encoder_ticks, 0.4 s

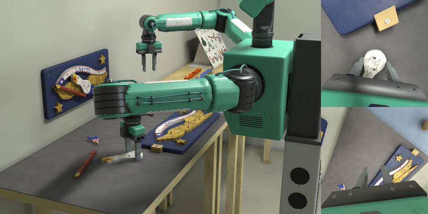R joints 115 46 -108 93 -73 90 92, 619 -283 231, -1 0 -100, -75 -67 0, 36. L joints 94 45 -111 120 84 -73 -49, 475 184 14, -1 0 -100, -83 56 1, 59. Torso joints 610. Base. Camera -251 1619 715, 37 -88 -31, -92 -39 0
3355,2576,823,3106,1217,3071,3097,36,3117,2564,789,3415,2998,1215,1495,59,610,0,0,2048

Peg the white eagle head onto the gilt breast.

3349,2578,820,3111,1213,3064,3099,36,3135,2565,801,3426,3015,1198,1500,49,617,0,0,2048
